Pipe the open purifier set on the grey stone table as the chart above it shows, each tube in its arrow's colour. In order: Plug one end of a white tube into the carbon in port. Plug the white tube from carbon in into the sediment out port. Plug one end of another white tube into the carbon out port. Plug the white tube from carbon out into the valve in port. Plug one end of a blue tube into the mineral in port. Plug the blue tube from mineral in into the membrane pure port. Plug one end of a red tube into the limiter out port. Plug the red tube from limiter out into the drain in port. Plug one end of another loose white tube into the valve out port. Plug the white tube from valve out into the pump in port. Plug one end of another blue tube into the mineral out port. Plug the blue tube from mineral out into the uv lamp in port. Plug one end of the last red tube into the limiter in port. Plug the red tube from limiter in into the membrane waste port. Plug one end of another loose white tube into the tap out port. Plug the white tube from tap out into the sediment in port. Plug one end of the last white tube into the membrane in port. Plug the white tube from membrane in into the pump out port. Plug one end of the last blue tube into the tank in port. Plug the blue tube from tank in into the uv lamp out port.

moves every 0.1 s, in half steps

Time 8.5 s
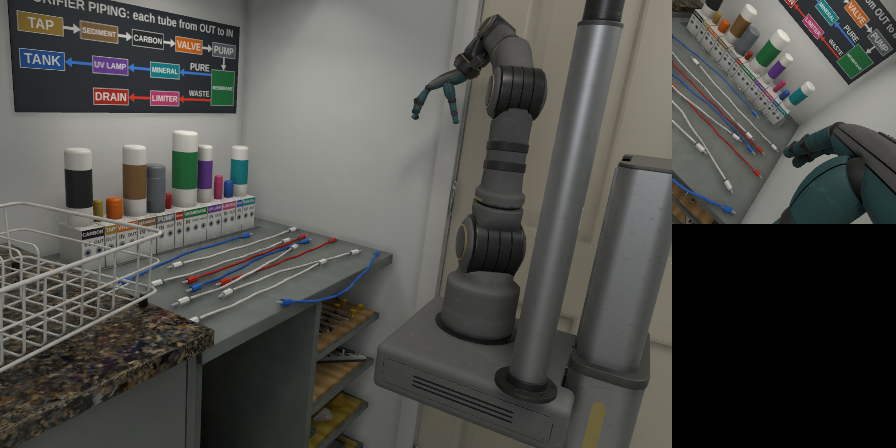C515 R559516557500600500414500551081t513490603i518589604m503590605e575500475

R499500502
R499494502
R499480502e500482500
R499462502e500464500
R499448502e500448500
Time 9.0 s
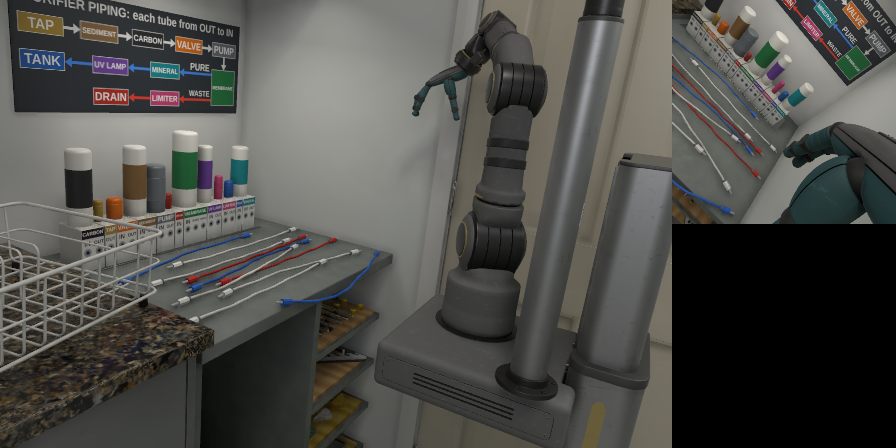C515 R559514557500600500414500551081t513490603i518589604m503590605e575497475

R499448502e500446500
R497456501e499450497
R497474501e499468497
hold
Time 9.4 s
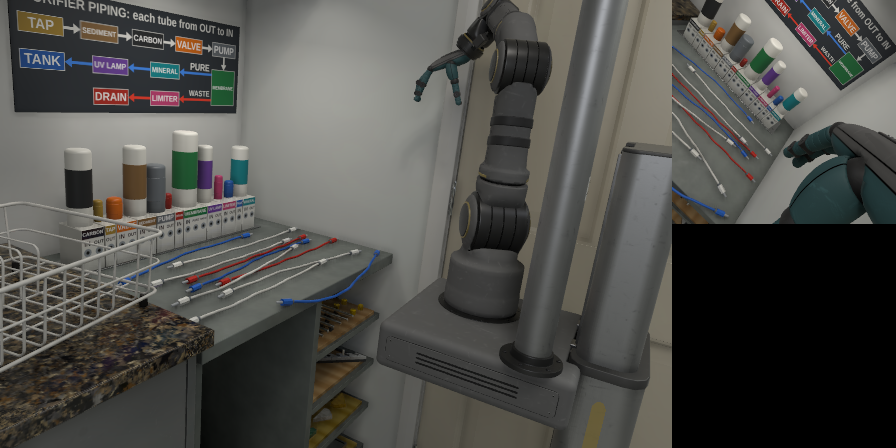C515 R559505557500600500414500551081t513490603i518589604m503590605e575489475

hold
hold
hold
Ri498500500m500490501
Ri497500500m500463490
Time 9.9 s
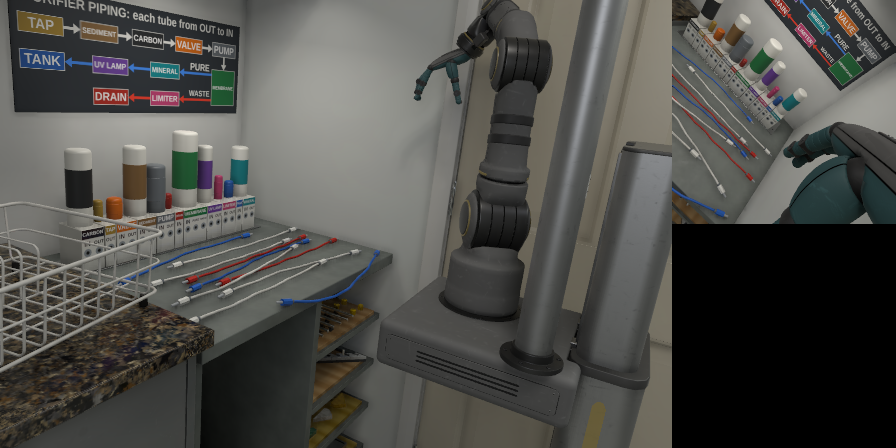C515 R559505557500600500414500551081t513490603i518589604m503588605e575489475

Ri496500500m501450470
Ri496500500m502460461
Ri498500500m502480468
hold
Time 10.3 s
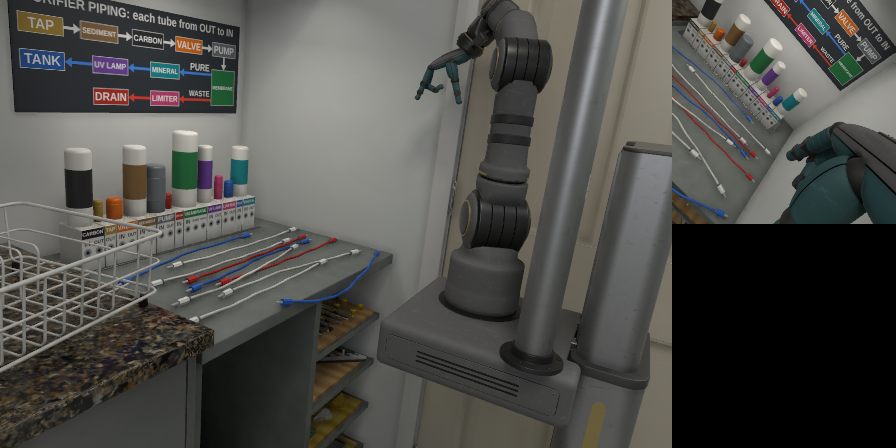C515 R559505557500600500414500551062t513490603i513589604m505539574e575489475

Rm500498494
Rm500500496
R498500503
R490506508499504502500
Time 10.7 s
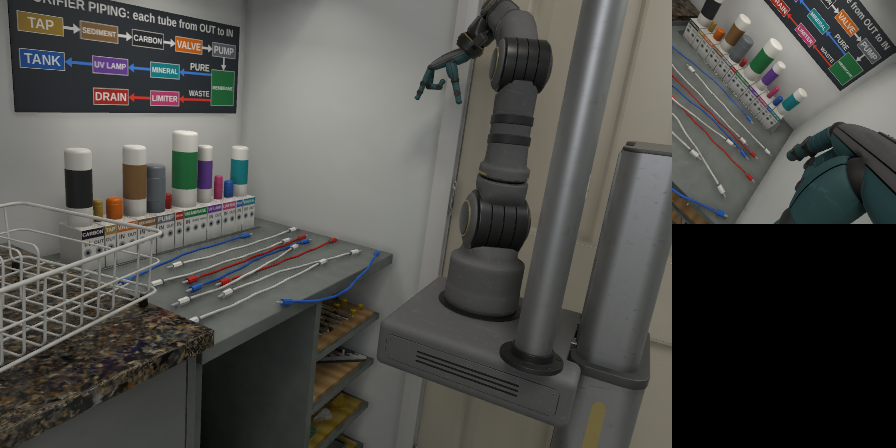C515 R559505557500600500414500551061t513489603i513589604m505537563e575489475

R476518518497508505500
R454536530493516507500
R432554542490522512500
R406574549486530515500
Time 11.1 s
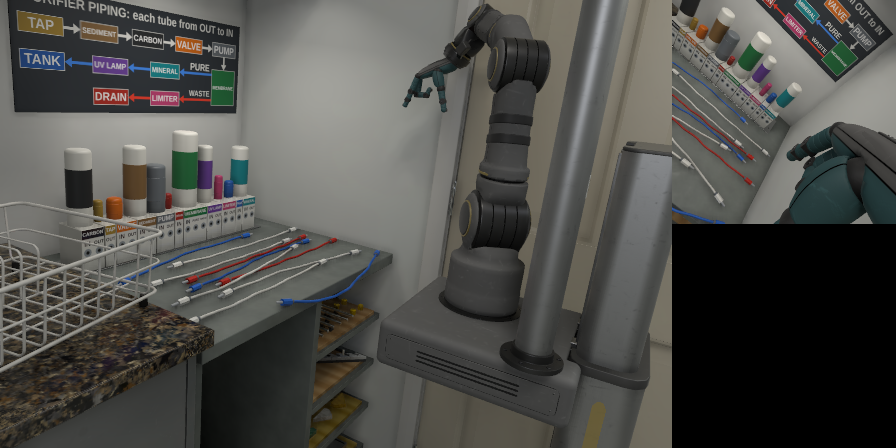C515 R551512562495600496420498560061t513489603i513589604m505537563e574489476

R384592551484536518500
R361612546481542521500
R343628532480548523500
R331642515478552524500
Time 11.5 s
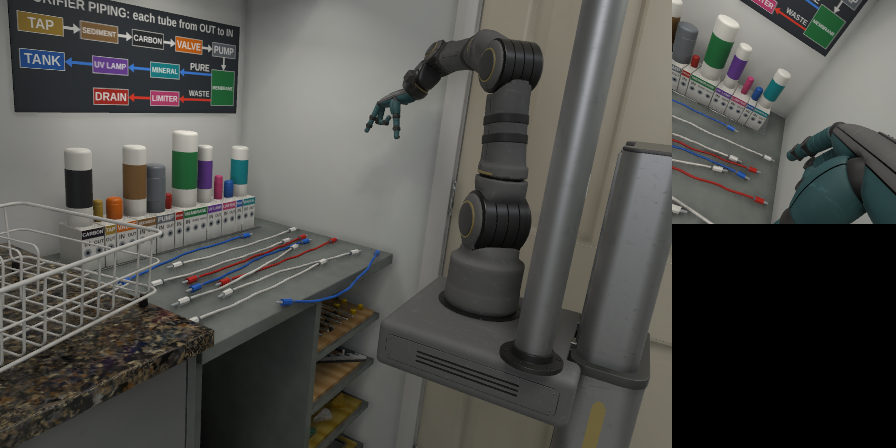C515 R526531569480597487438498578061t513489603i513589604m505537563e572489480

R324652489479554525500
R324660463480554527500e465506518
R334660433484552528500e457506511
R348656407485548531500
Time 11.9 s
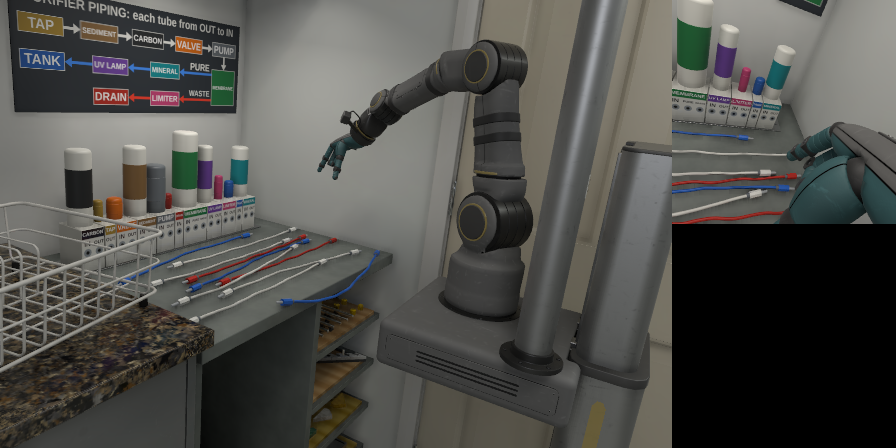C515 R496558563461591485465501594061t513489603i513589604m505537563e567490484

R368640387488544533500
R390622372491540540500
R412598363492534542500e458508492
R438576367493528543500e460508488
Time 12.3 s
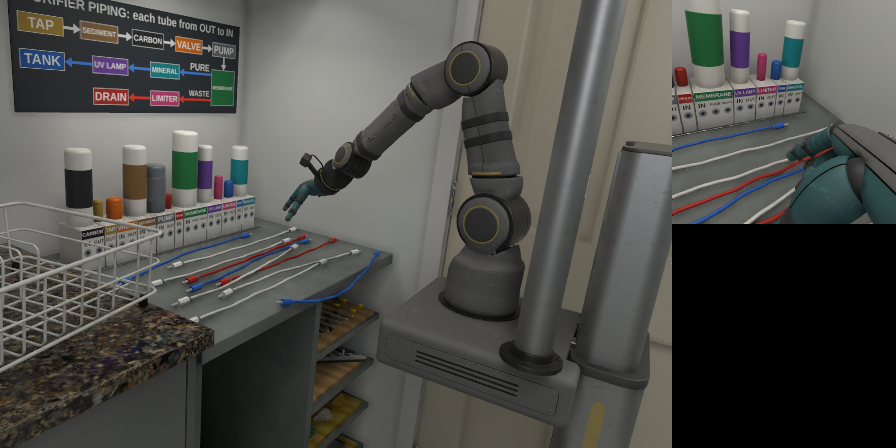C515 R477578541439579491487501599061t513489603i513589604m505537563e559491484

R462552382498524544500e463508483
R482532403499520542500e468506484
R495518419501516539500e472506484
R503508433501510536500e478504486
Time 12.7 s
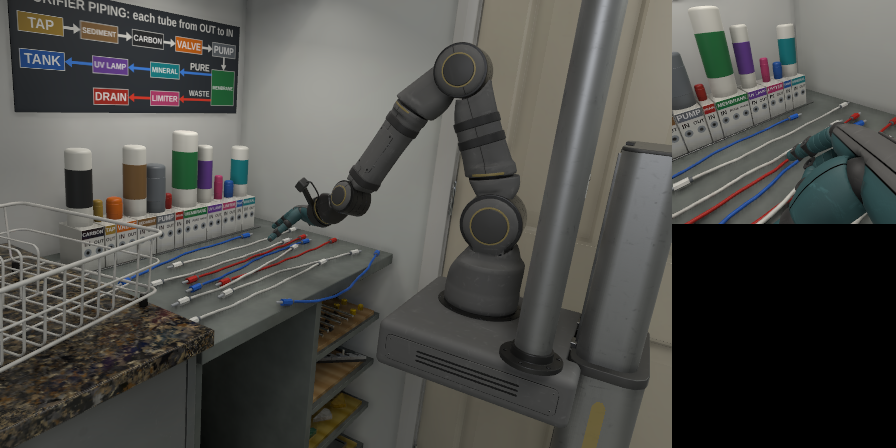C515 R473584524421561499499500600061t513489603i513589604m505537563e553493481

R506502447500508529500e482506488
R507500459500504522500e488504490
R505498474500502514500
hold
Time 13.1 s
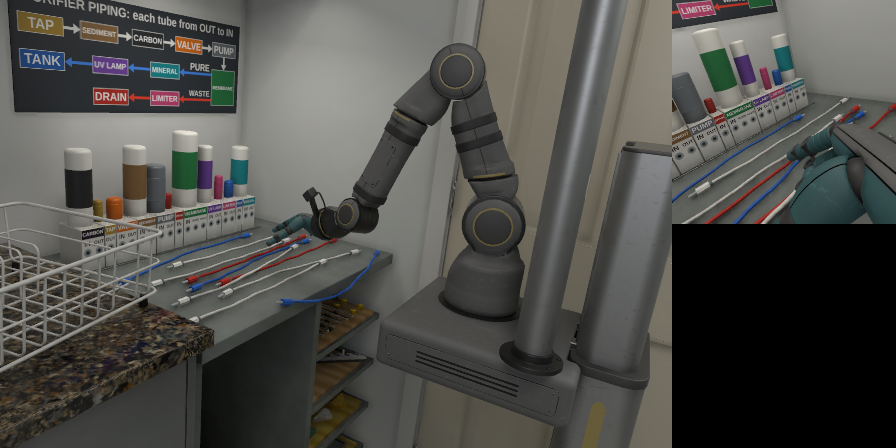C515 R474583517414551501501500600061t513489603i513589604m505537563e551493479

R500498496
hold
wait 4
R500500504
hold
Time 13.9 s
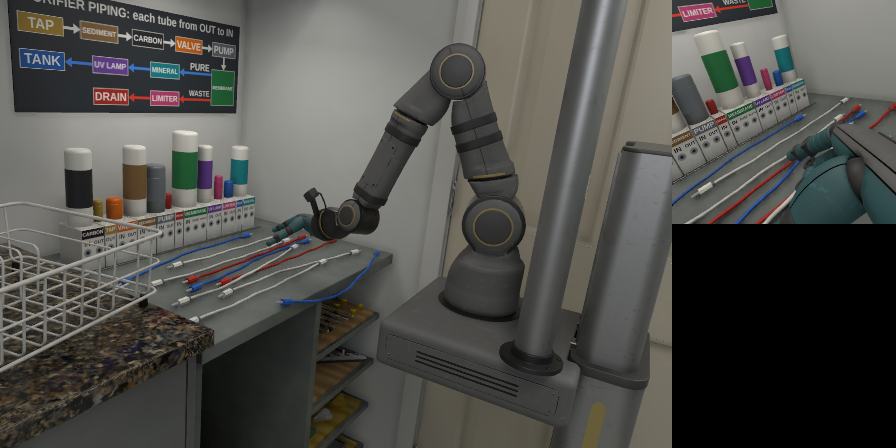C515 R474583516414550501501500600061t513489603i513589604m505537563e551493479

hold
R501498503
hold
hold
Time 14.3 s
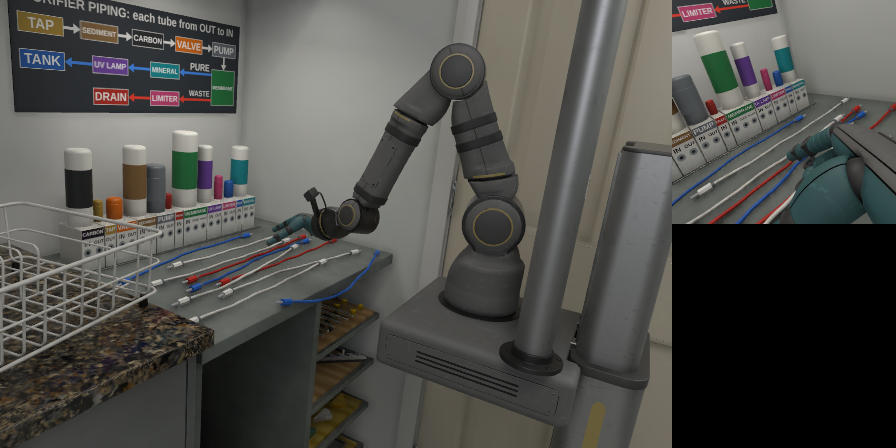C515 R474583517414550501501500600061t513489603i513589604m505537563e551493479

hold
B505501500
B517504499
B532507498
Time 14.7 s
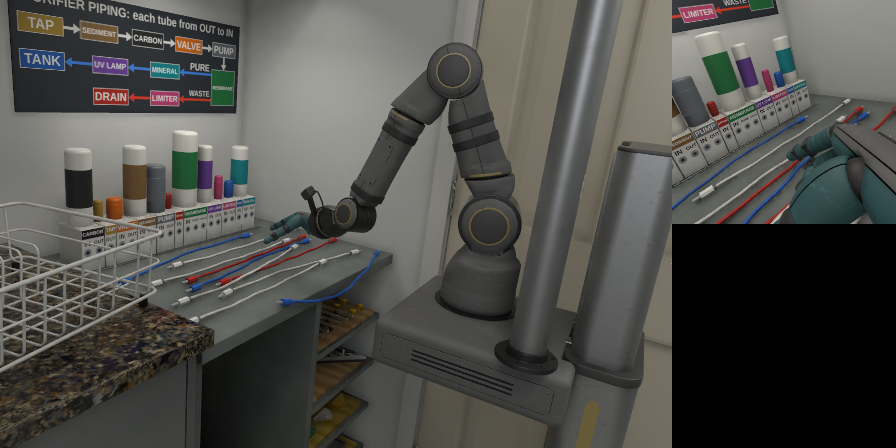C515 R472583517413550501501500600061t513489603i513589604m505537563e548493480

B545510497
B554512496
B559513496
B558513496
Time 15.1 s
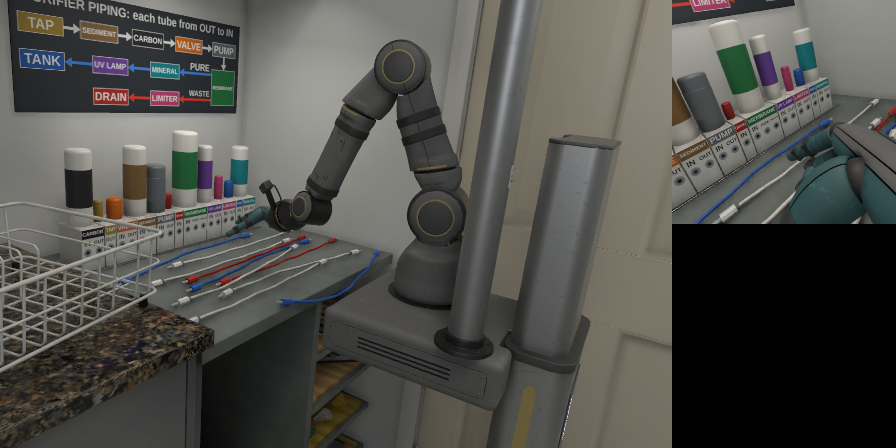C515 R449583527414550502502500600061t513489603i513589604m505537563e528493487

B552511496
B542509497
B528506498
B513503499
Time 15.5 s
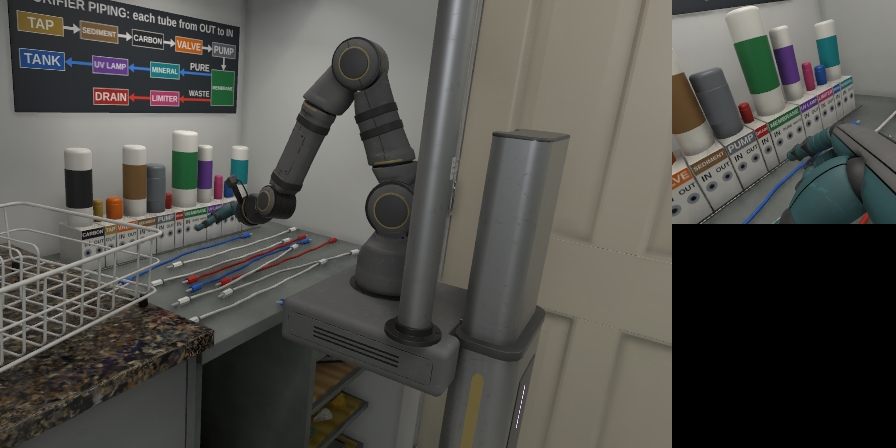C515 R433584533414551503503500600061t513489603i513589604m505537563e511493493

hold
hold
hold
hold
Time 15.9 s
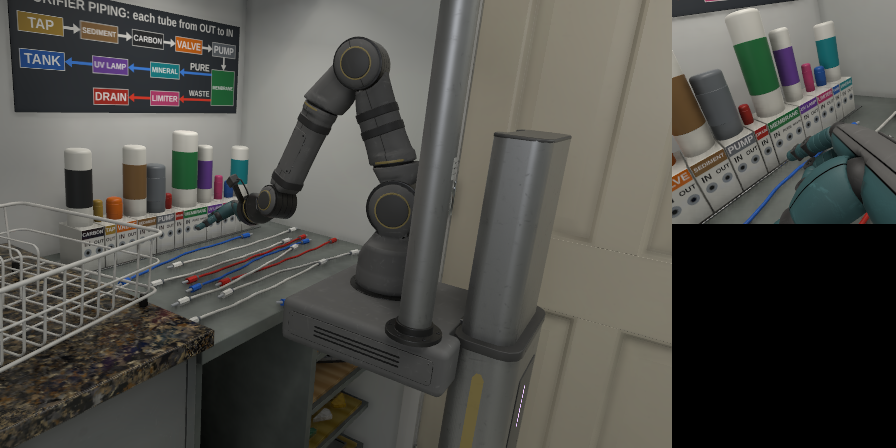C515 R434583533414550503503500600061t513489603i513589604m505537563e510493494

R497498501t500502501i500498501
R497498498t500507501i500493501
R493500493501494498500t500511501i500489501
R486504489502486497500t500512501i500488501
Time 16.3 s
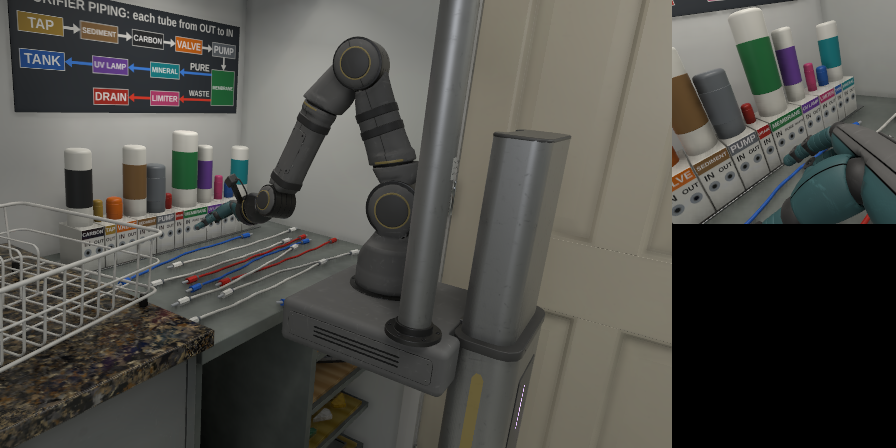C515 R433583532414551502501499600050t513496604i513580605m505537563e510493493

R481508486504472493500i500488500
R474512484505460491500t500507499i500488500
R473514483505450489500t500504498i500489500
R473516483506444487500t500507499i500488500
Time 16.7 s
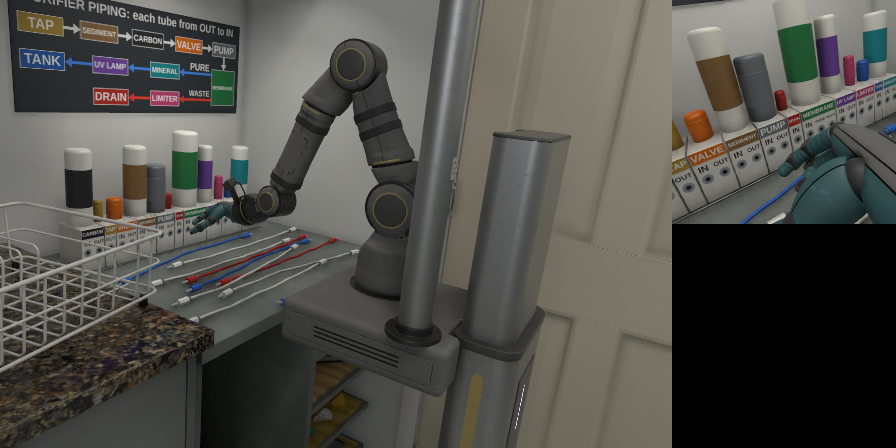C515 R429585528419555483478497597034t513506604i513566605m505537563e509494496

R476518483507440485500t500510500i500488500
R476520483507440485500t500511500i500495500
R474520482507440485500t500511500i500495500
R473520483506440487500t500507500i500499500
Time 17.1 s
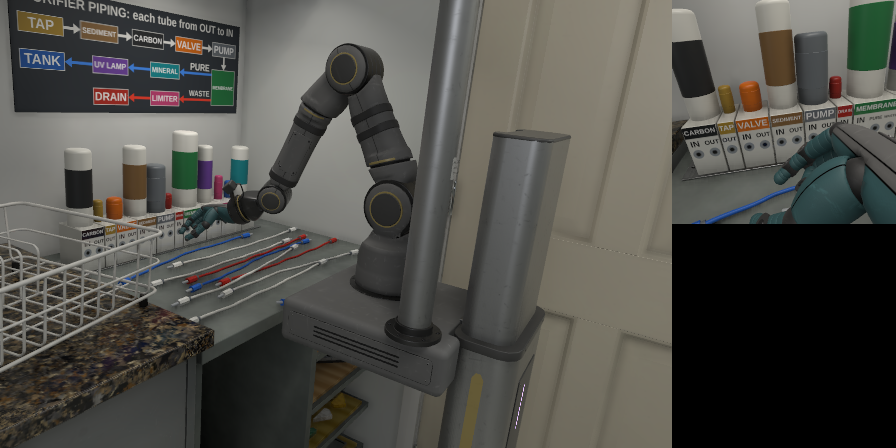C515 R425589524434563459445497584018t513517605i513558606m505537563e508496501

R476522485506440487500t500506499i501489498m500500499
R478524486507442488500t499500500i500499500m500499500
R483524490507448488500t500502500i500498500m500499500
R488522493506458490500t501513497i501490497m500500499
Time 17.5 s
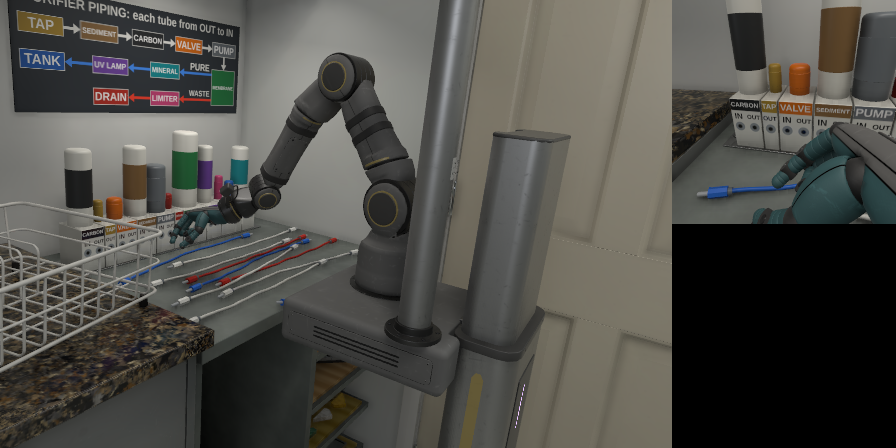C515 R422593521455569443421499561012t513520604i514554605m505536562e504500508

R495518497504472493500t500501500i499502500m500501500
R498512499t500500501
R500504500501494498500m500500501
Rt500498501
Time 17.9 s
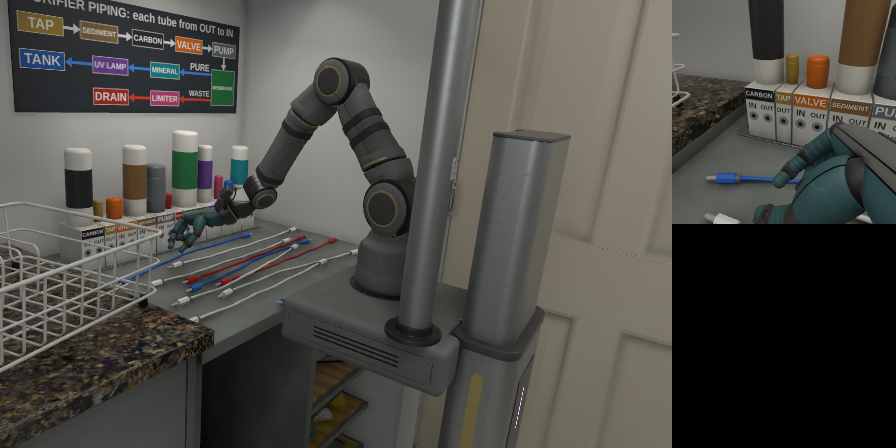C515 R421595521462571440416500554011t513523605i513554605m505537562e502502511

hold
hold
R494514491
R488530481
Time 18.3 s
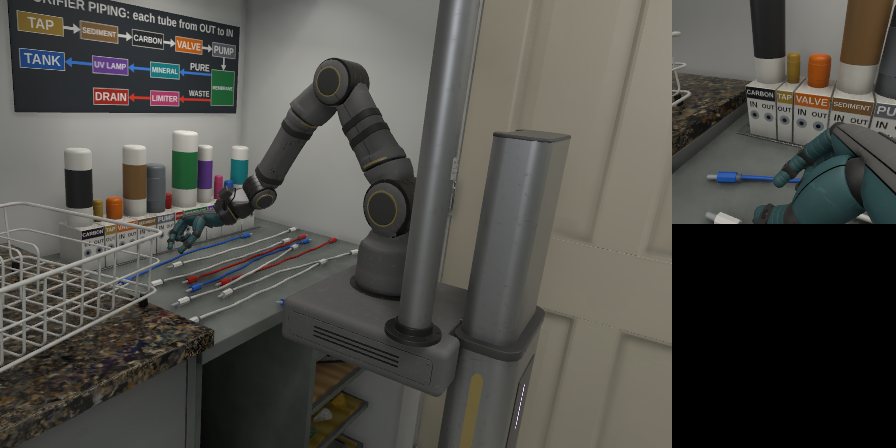C515 R421596520463571440415500553011t513522605i513555605m505537563e502502511

R481548470
R476556462
R476560459499500502500
R478556463
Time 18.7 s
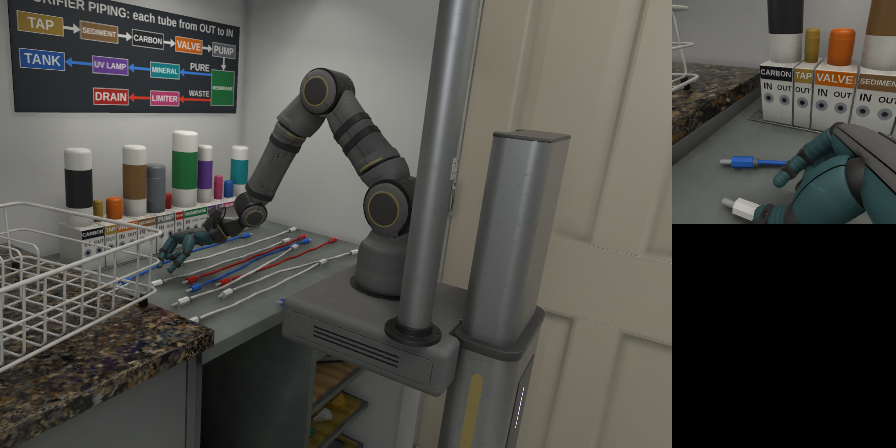C515 R417606514462571440415500553011t513522605i513555605m505537563e496507513

R485546472
R492532483
R495522490
R498514496
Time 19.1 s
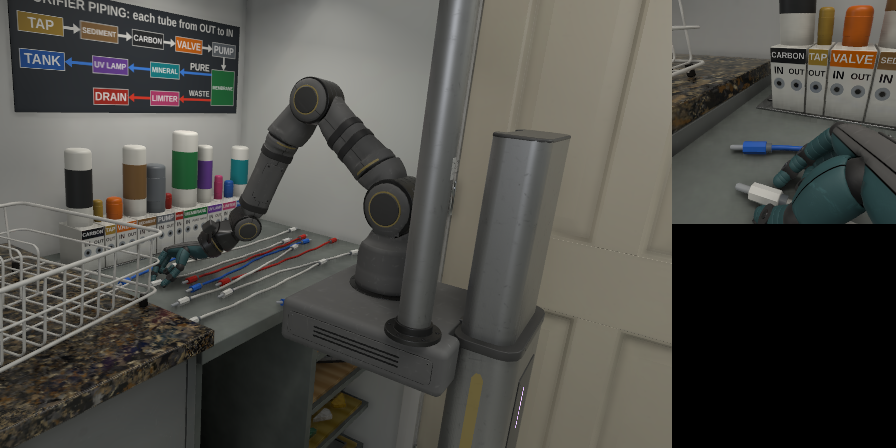C515 R415612510462570440415500553011t513522605i513555605m505537563e491512513

R498508499
R500504500
Ri500501500
Rt498500499
hold
Rt498504500i500499501
R498504499i500497500
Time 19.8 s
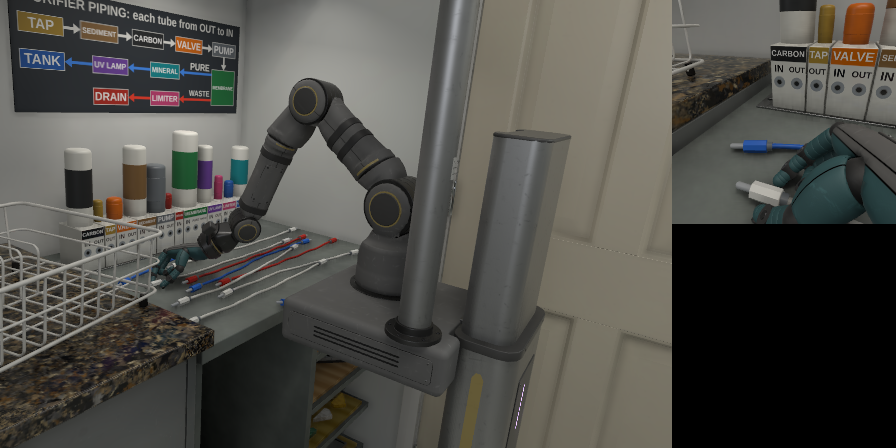C515 R415612510462570440415499553011t514523605i513555605m505537563e491513513

Ri500496500
Rt499506500i500495500
Rt498506499i500495500
R500500500t498507499i500495500
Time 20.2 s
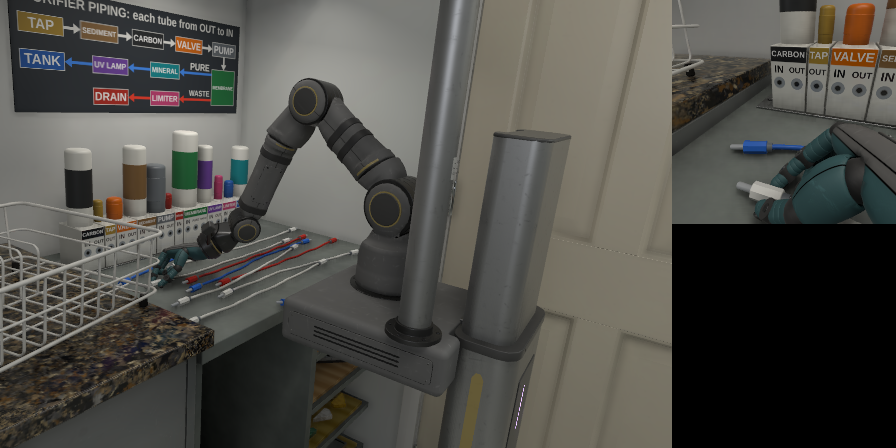C515 R415612510462570440415499553005t514526605i513552606m505537563e491513513

R503492499t498502499i500498499
R508480495500504500500t500514495i502486495m500500498
R511464493498508503500t503526489i505474488m500500497
R517448487496522510500t503523490i504478490
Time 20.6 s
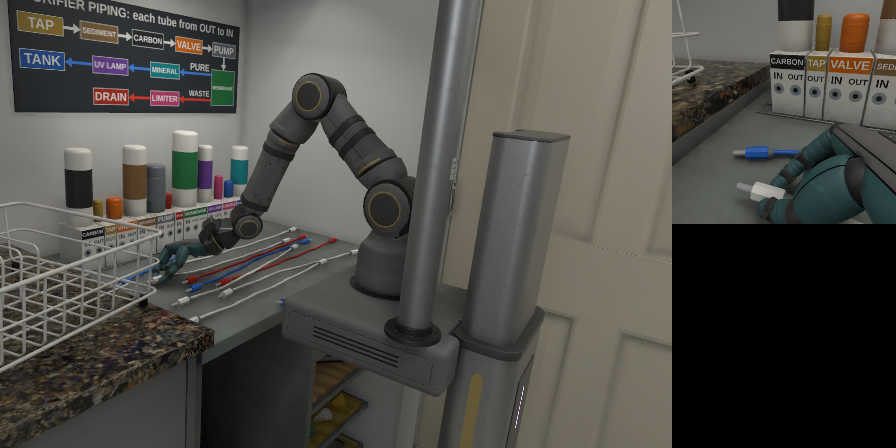C515 R416608510459570441417499556002t513528604i513549605m505537561e492510512

R518436483495534516500t502516494i503484494m500500497
R513430480492550521500m500500497
R503428480488560523500t502518493i502483492
R481436486484566523500t503521491i503480490m500500497
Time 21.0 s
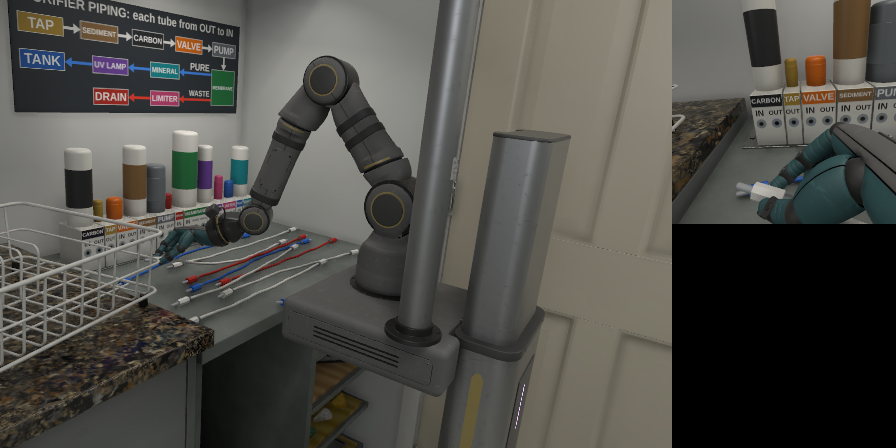C515 R417596506436560453437494578002t513529604i513550605m505537558e497502504

R459448494480568521500t504525489i505477488
R437468503475570513500t504528487i505474486m500500497
R425486510472570507500t505530485i506471484
R421504514469570497500t505533482i507469481m500500498
